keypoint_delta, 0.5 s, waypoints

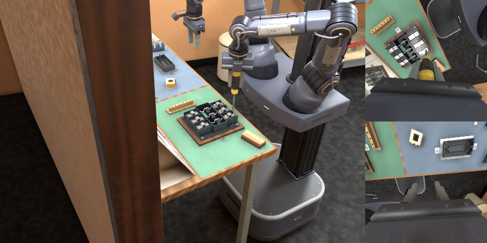R 46 887 1599, 0 100 0, -48 0 88, 45. L 192 854 1237, 0 100 0, 99 0 -10, 29. Base. Camera 1915, 0 64 77, 100 0 0

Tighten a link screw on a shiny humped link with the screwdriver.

R500500500 L500498501463500490534499511 B500500500
